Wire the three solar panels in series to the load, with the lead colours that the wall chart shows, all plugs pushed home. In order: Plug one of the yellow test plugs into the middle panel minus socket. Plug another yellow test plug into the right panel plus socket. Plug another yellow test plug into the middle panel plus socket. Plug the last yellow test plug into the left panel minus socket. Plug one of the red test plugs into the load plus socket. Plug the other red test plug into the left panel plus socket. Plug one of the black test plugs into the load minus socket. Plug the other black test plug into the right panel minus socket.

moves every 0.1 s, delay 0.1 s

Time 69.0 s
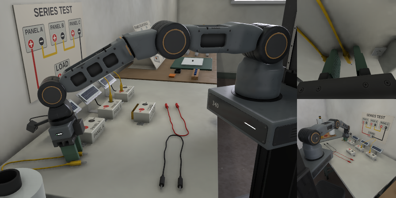C521 R446603411517599500498500600030e514526434

hold
hold
R501504500
hold
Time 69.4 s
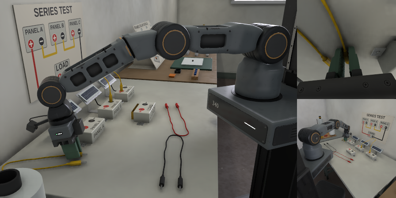C521 R446603411517599500498500600012e514526434

hold
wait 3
R516497500503500496500
R532489501507500493500
R549483503517501492500
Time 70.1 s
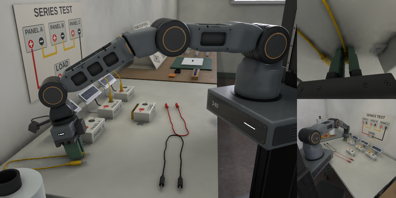C521 R452602411522598505497496600012e515519433

R558481505527503494500
R564481508534502499500
R563480510537500505500
R560479513537496512500
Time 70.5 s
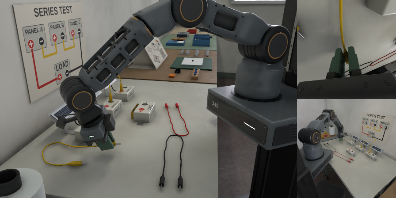C521 R477595415523587544500455589012e525500424

R556479515535493517500
R552478518532489521500
R547477524529486523500
R535476535524485527500
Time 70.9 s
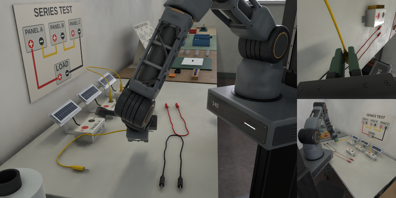C521 R499586423492561579508421561012e540487415

R520476547518487531500
R494481553508492535500
R471487552500496537500
R455493548493499538500
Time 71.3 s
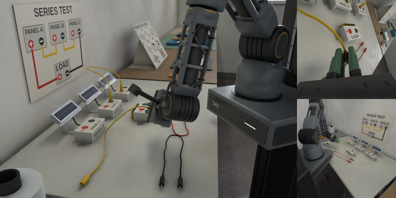C521 R498579443459537584540425553012e541481420

R450496543489500538500
R445499540486500538500
R443501537485500536500
R441502535485499534500
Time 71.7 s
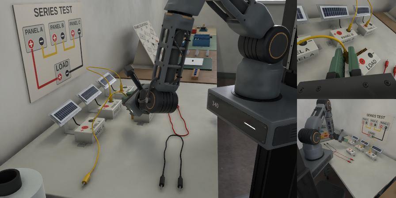C521 R476578460443526578570465562012e530486432

R445503532487499530500
R456505527491501522500
R467506521495503514500
R482504512
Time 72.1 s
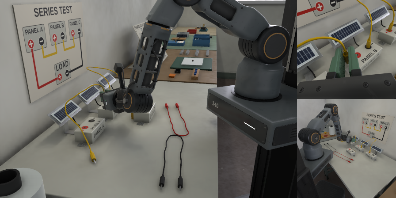C521 R457580471438518576577498564012e522494441

hold
R499499501
hold
hold
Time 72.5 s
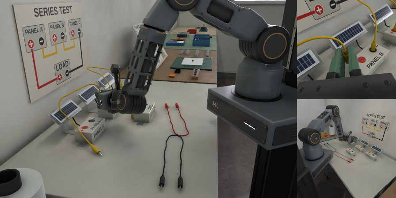C521 R456580472438517576577500563012e521495441

R500500500
R502501506
R505502516
R507505523
R507509522
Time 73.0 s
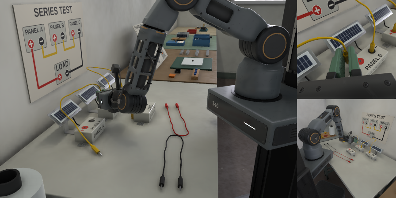C521 R457581476438517576577500563012e521495445

R505510516
hold
R501501502
hold
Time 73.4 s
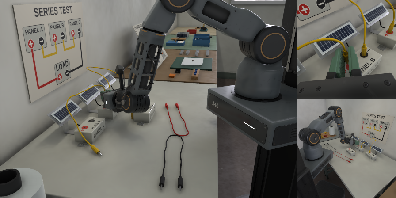C521 R458584481438517576577500563012e519497447

hold
hold
R500501500
R500502500
R500504500
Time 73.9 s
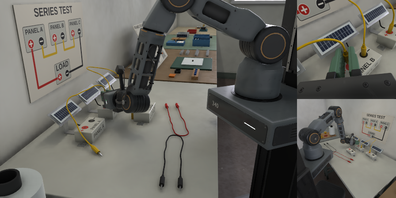C521 R458584481438517576577500563012e519497447

R500505500
R500506500
R500505500
R500506500
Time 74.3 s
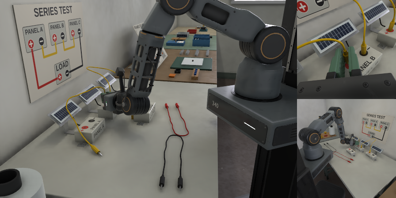C521 R458586482438517576577499563012e518499447

R500506500
R500507500
R500508500499500500500
R500508500
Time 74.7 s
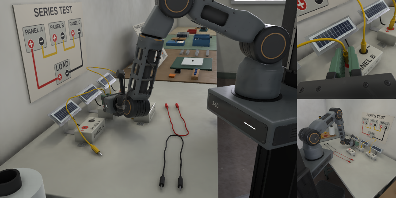C521 R459588482438516576578500563012e518501447

R500510500
R500511500
R499501500500500500500
R499498500499500499500
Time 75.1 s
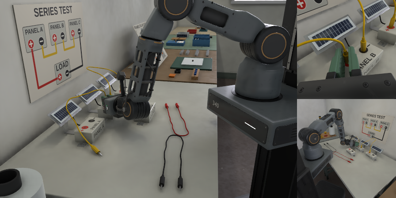C521 R459589482438515577578500563012e517502447

hold
hold
hold
hold
R500500500500500500500
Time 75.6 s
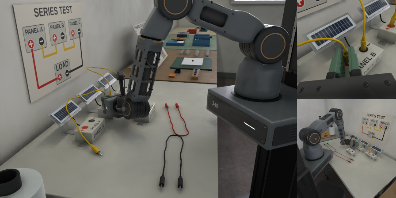C521 R458589482438517577578500563012e517501447

hold
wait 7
R500500500500500500511
hold
hold
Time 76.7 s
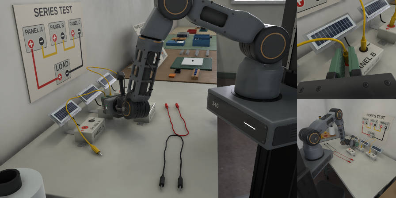C521 R458589482438518577578500563013e517501447

hold
hold
hold
R503499497
R509497488
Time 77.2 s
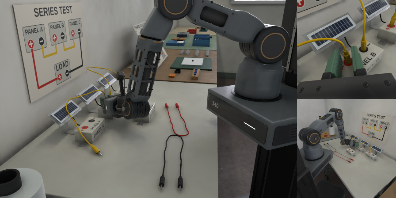C521 R459589481438518577578500563023e517501447

R515494480
R514490480500499501500
R511483486
R506470492
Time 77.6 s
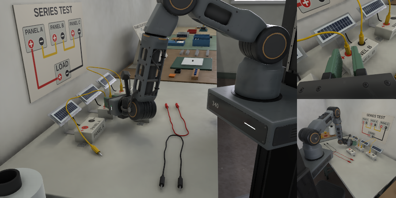C521 R464585474437517576577501564023e521496442

R503459492500502498500
R501455485498506495500
R499461474495511490507
R495477459489513482500
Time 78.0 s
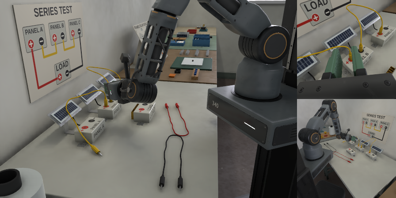C521 R465568468445524580582496557023e531482439

R493496450482512475500
R493509449476508473500
R494515452472504474500
R495519456469500476500
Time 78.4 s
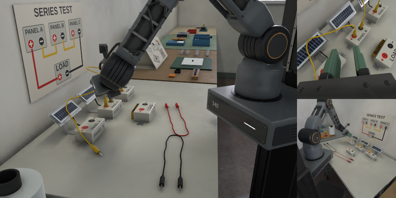C521 R463569447470563572584482551030e534480434

R495522457468497478500
R495526457466494481500
R495530457465493484500
R494537459465492487500
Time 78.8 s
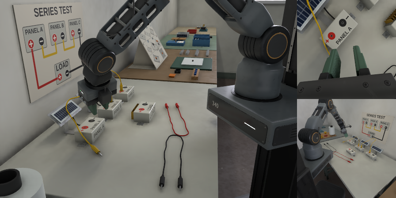C521 R461579428489594533575486565030e531483436

R495542464469492490500
R497539478480495493500
R500531490489498495500
R501518498
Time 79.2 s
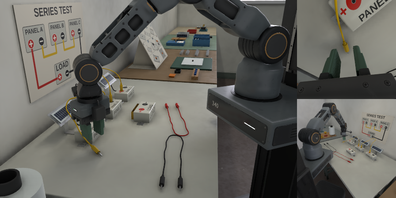C521 R459593417499600502568499573030e524493436

R501507500
hold
hold
hold
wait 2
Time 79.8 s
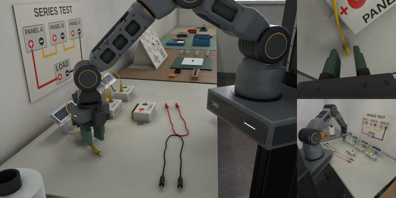C521 R460595417499600501568500573030e523494437

R500501501
hold
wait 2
R500507499500499501500
R499515499501498502500
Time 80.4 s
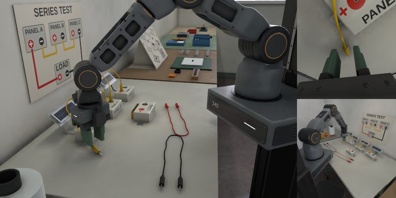C521 R460596418499600501568500573030e523494437

R499518499501498501500
R500514499
R500507500
hold
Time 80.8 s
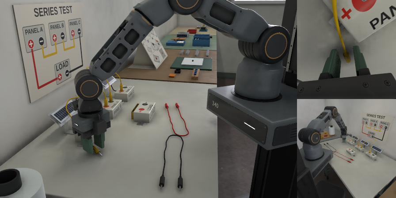C521 R459602417498600502567500574030e521498436

hold
R500500500500500500470
hold
hold
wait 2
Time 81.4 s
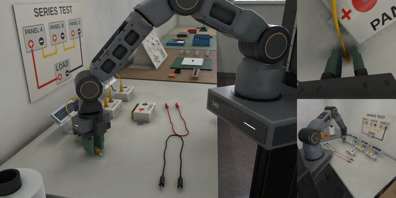C521 R459602417498600502567500574016e521498436

hold
hold
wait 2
R504485500501500501500
R510469500502499502500
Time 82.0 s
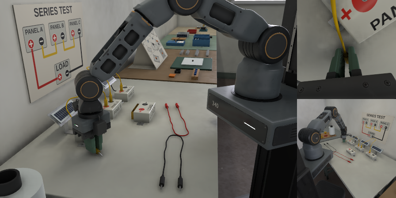C521 R459602417498600502567500574012e522496436

R524456499507497502500
R538455498514495502500
R550458497519493502500
R557465498522492503500
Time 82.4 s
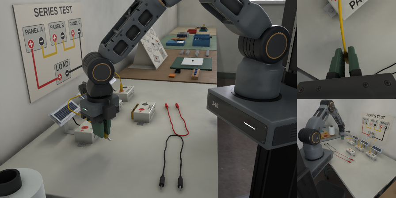C521 R471585417494599515563493577012e536479433

R560471499524489505500
R561474499525486508500
R557477501524483513500
R545480506523483517500
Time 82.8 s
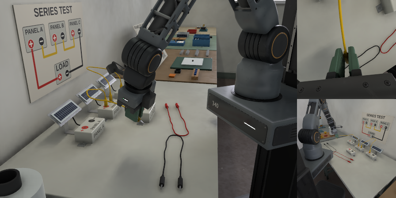C521 R496573417479588543551472581012e555467429

R503488513519491521500
R459496518513500525500
R434503521508504526500
R431504521505503527500
